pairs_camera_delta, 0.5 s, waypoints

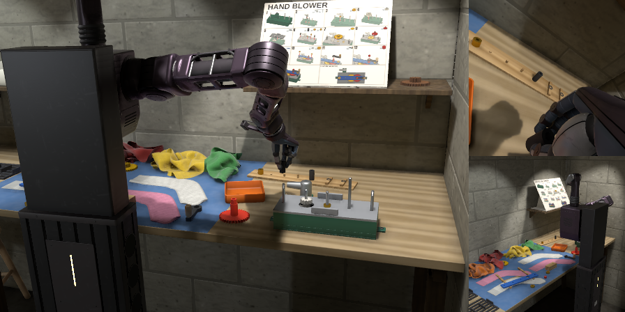R 144 26 1434, 4 95 30, 68 -24 69, 9, tips 13 27 104, 20 49 105, 5 48 105, -9 35 47, -18 35 43. Base. Camera 579, -4 -96 -29

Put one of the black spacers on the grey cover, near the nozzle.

position x=-10 y=+20 z=-119 rotation rx=-0.2 ry=-0.2 rz=+0.1 grip=-9 thumb thumb_x=+0 thumb_y=+14 thumb_z=-5 index index_x=-2 index_y=-8 index_z=-3 middle middle_x=+0 middle_y=-6 middle_z=-3 ring ring_x=+0 ring_y=+0 ring_z=+0 little little_x=+0 little_y=+0 little_z=+0 | base forward=+0 left=+0 turn_left=+0.0
